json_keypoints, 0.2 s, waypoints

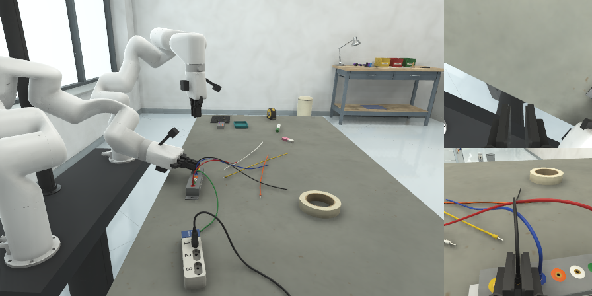R 442 -35 54, 96 -17 -22, -17 -99 0, 5. L 432 191 190, 0 0 -100, 50 -86 0, 13. Camera 582 -951 446, -4 94 -34, 100 4 1
{"right": {"points": [326.5, -15.0, 81.3, 443.8, -22.7, 54.4, 439.6, -47.0, 54.4]}, "left": {"points": [431.8, 190.6, 310.3, 439.9, 176.7, 190.3, 423.3, 205.2, 190.4]}}

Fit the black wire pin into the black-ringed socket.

{"right": {"points": [327.1, -15.8, 83.3, 444.0, -25.8, 56.4, 440.6, -45.5, 56.4]}, "left": {"points": [431.8, 190.7, 310.3, 440.0, 176.6, 190.2, 423.4, 205.1, 190.3]}}
